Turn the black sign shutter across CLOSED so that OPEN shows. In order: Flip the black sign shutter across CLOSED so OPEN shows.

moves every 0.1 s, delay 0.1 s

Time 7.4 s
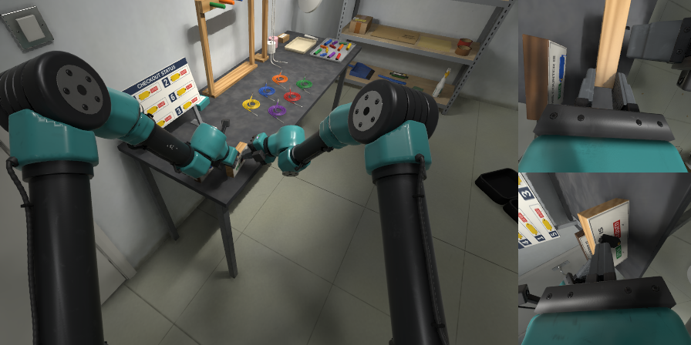C548 R488667422424558530554582479000 L477665412519587546592500462030

R503513515
R503516511 L501500500500501500500
R502516507
R501514504
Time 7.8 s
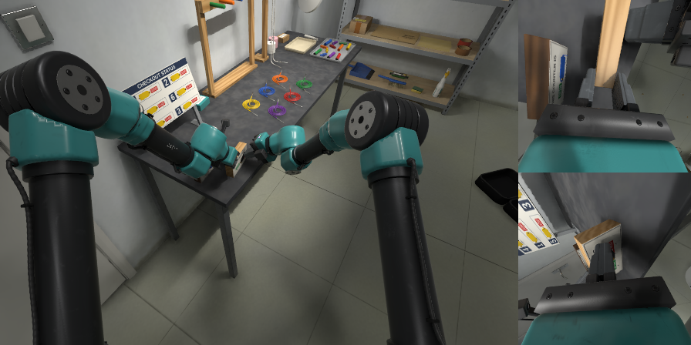C548 R490673429424558529554582479000 L476665412519587546593500462030

R500508502
hold
hold
R506495498500502500500 L501500500500501500522
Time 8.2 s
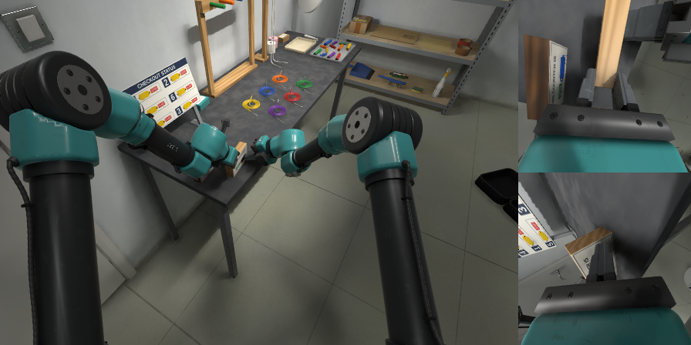C548 R490676430424557529554582479000 L476665412519587546593500463030

R514490495500504500524 L501500500500501500540
R520484494500505500500 L500500500500501500540
R522482493500505500540 L499498499500500500540
R524480493500506500535 L497489495500500500540
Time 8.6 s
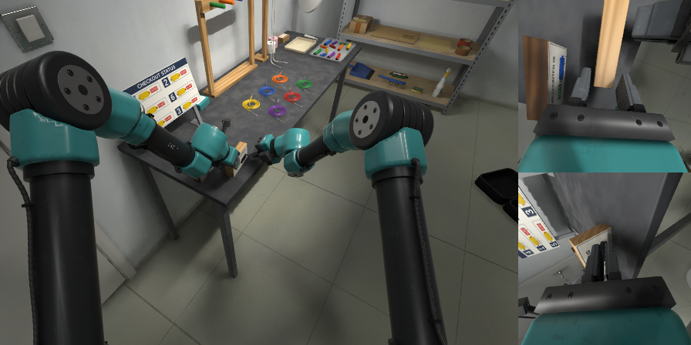C548 R495672428425557533552582477012 L477665412519587546592500462047

R524481493500506500540 L496479490500500500538
R524480493500506500540 L495469488
R524480493500506500540 L494462487
R520482495500505500540 L494459487
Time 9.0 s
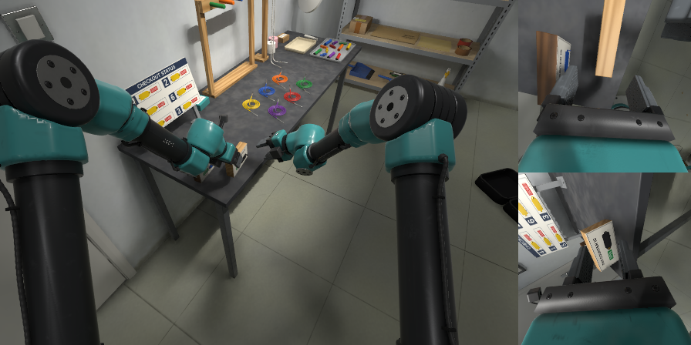C548 R507662425429557541550582472053 L475655408519586546592500462088

R516485496500504500537 L495462488
R512489497500503499500 L497469490
R508493498500502499500 L498479494
R504496499500501500500 L499489497
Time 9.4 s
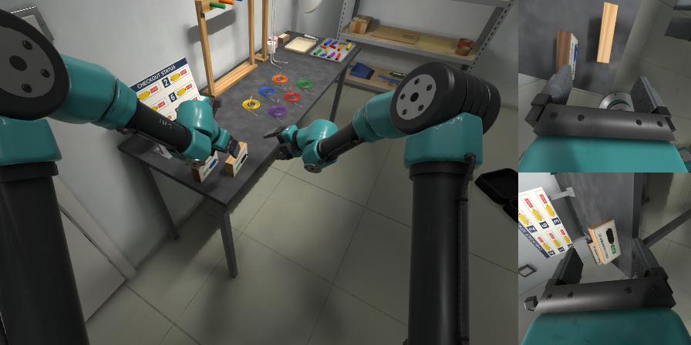C548 R513657423431557545548582469084 L473641404519586546592500462094

L500496499500500500500
hold
hold
hold
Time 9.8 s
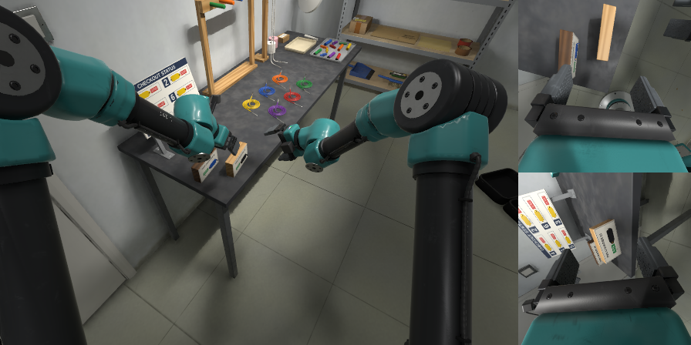C548 R514656423432557545548582469094 L473638403519587546592500462094

hold
hold
hold
hold
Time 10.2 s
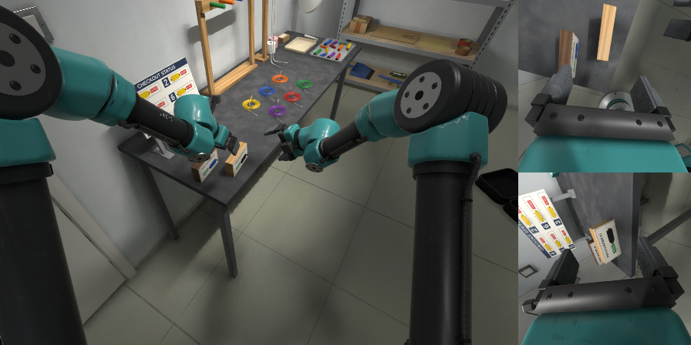C548 R514656423432557545548582469094 L473638403519587546592500462094

hold
hold
hold
hold
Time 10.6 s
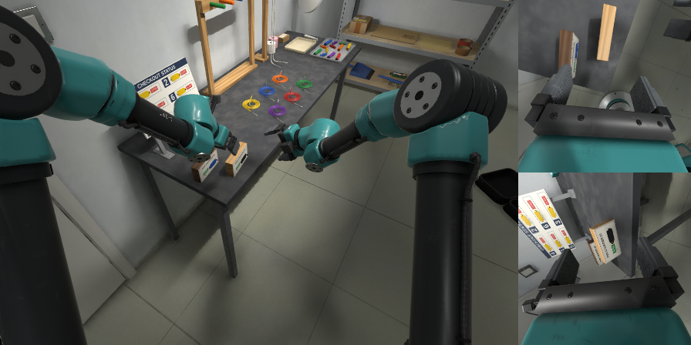C548 R514656423432557545548582469094 L473638403519587546592500462094

done
